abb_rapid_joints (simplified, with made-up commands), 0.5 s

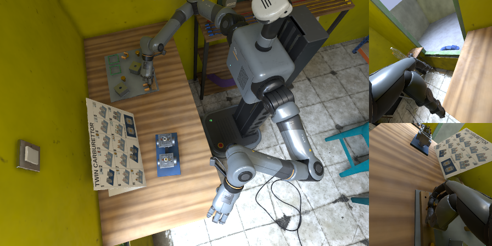R joints 29 78 -39 113 93 -50 -26, 538 -253 30, 0 0 -100, 53 85 0, 0, tips 17 34 108, 25 55 109, 6 44 71, -13 41 62. L joints -15 71 34 130 51 -103 65, 423 509 239, 1 0 -100, -64 -77 0, 96, tips 17 13 122, 29 -106 123, 6 -107 125, -18 -107 121. Torso joints 606. Base. Camera 523 502 1064, -8 -38 -92, -96 29 -3
T_ROB_R: MoveAbsJ [29.3,77.6,-38.5,112.8,93.1,-49.7,-26.1], v10, fine, tool0;
T_ROB_R: g_MoveTo 0.0;
T_ROB_R: Set_thumb [17.2,34.5,107.9];
T_ROB_R: Set_index [24.6,54.7,109.4];
T_ROB_R: Set_middle [5.6,43.8,70.7];
T_ROB_R: Set_ring [-13.2,40.5,62.3];
T_ROB_L: MoveAbsJ [-14.9,70.9,34.3,129.9,50.8,-103.2,64.6], v10, fine, tool0;
T_ROB_L: g_MoveTo 96.0;
T_ROB_L: Set_thumb [16.9,12.6,122.0];
T_ROB_L: Set_index [29.1,-106.0,123.5];
T_ROB_L: Set_middle [5.6,-106.9,124.6];
T_ROB_L: Set_ring [-18.0,-107.0,121.0];
Set_torso [606.1];
Set_base [0.0,0.0,0.0];

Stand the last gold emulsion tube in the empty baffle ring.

T_ROB_R: MoveAbsJ [30.6,78.6,-37.3,114.3,93.9,-51.3,-24.2], v50, fine, tool0;
T_ROB_R: Set_thumb [18.0,38.1,106.6];
T_ROB_R: Set_index [24.6,51.7,108.1];
T_ROB_R: Set_middle [5.6,43.8,67.7];
T_ROB_R: Set_ring [-13.2,41.5,60.3];
T_ROB_L: MoveAbsJ [-14.9,70.9,34.4,129.8,50.8,-103.2,64.6], v10, fine, tool0;
